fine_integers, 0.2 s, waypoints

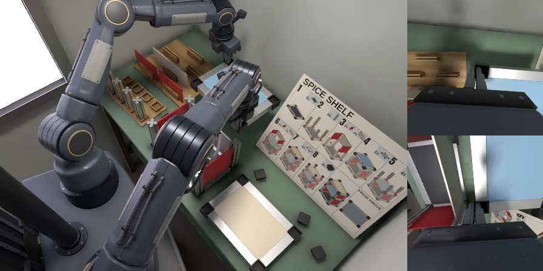R 530 125 927, 1 0 -100, 96 26 1, 3. L 626 394 929, 17 4 -98, 26 -97 0, 3. Base. Camera 211 -342 1746, 22 49 -85, 92 -40 0
53016,12536,92711,19027,24896,15,330,62597,39438,92939,-30803,-4109,-2695,330,0,0,0

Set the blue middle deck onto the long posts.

50793,11805,97132,19095,24890,26,0,60281,38743,97325,-30798,-4254,-2659,48,8,17,-3
